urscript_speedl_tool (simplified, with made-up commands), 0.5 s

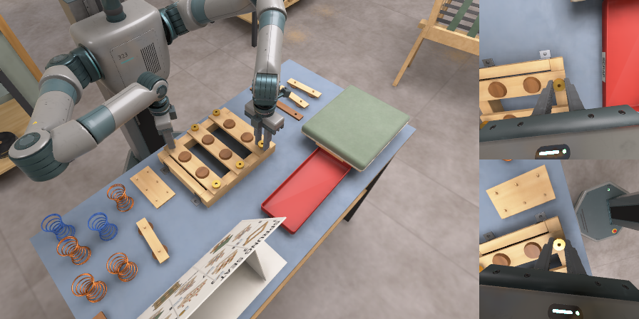R -267 832 671, 0 100 0, -29 0 96, 27. L 62 827 653, 0 100 0, 71 0 -71, 27. Base. Camera 1771, -2 82 58, 100 2 0

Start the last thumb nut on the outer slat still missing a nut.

right: speedl(in_tool([0.000, 0.001, 0.002, 0.00, -0.01, 0.40]), a=5)
right: rq_move(227)
left: speedl(in_tool([0.000, 0.000, 0.014, 0.00, 0.00, 0.40]), a=5)
left: rq_move(227)
set_base([0.000, 0.000, 0.000])
